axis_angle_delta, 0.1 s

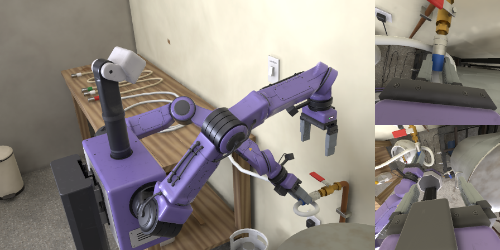R 575 -255 375, 1 0 -100, 0 -100 0, 94. L 615 -169 94, 56 -36 -74, 0 -90 44, 26. Camera -175 -1050 1008, 35 82 -46, 90 -43 -9

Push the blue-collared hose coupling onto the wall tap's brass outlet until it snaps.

right position: -0.1 0.0 0.1
left position: 2.5 0.0 -0.2; rotation: -0.10 -0.94 0.34 1.7; gripper: 0.0
